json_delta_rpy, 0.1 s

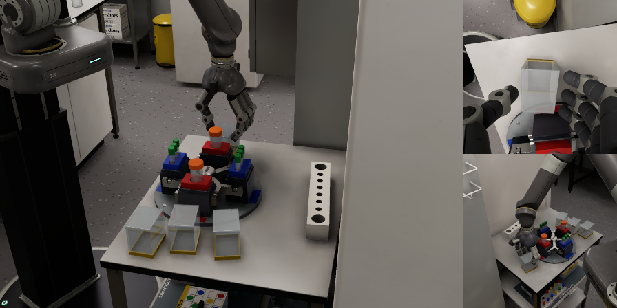R 414 307 929, 0 0 -100, 97 26 0, 65, tips 0 -45 176, 30 43 178, 0 43 178, -30 43 178. Base. Camera 1343 -735 1637, -57 65 -50, 76 65 -2

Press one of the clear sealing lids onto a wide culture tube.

{"arm": {"position": {"x": 0.3, "y": 0.2, "z": -6.1}, "grip": 0.30, "thumb": {"thumb_x": 0.0, "thumb_y": 4.5, "thumb_z": 0.5}, "index": {"index_x": 0.0, "index_y": -4.7, "index_z": 0.5}, "middle": {"middle_x": 0.0, "middle_y": -4.7, "middle_z": 0.0}, "ring": {"ring_x": 0.0, "ring_y": -4.7, "ring_z": 0.5}}}
